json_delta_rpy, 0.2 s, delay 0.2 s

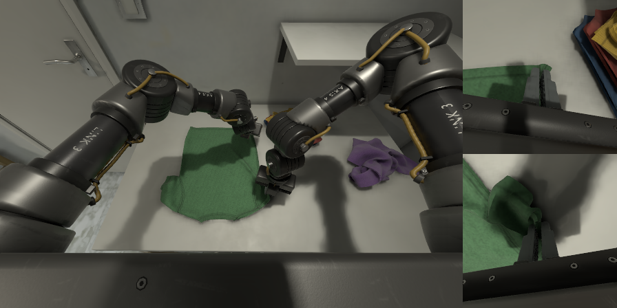R 355 -134 16, 0 0 -100, -35 -94 0, 7. L 653 -86 18, 58 -22 -78, -35 -94 1, 5. Base. Head 0 54. Camera 121 0 573, 58 0 -81, 0 -100 0

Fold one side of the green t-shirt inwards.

{"right": {"position": {"x": 1.4, "y": 1.8, "z": 0.4}}, "left": {"position": {"x": 0.6, "y": 1.9, "z": 0.0}, "rotation": {"roll": -0.1, "pitch": 0.1, "yaw": 0.0}, "grip": 0.00}}
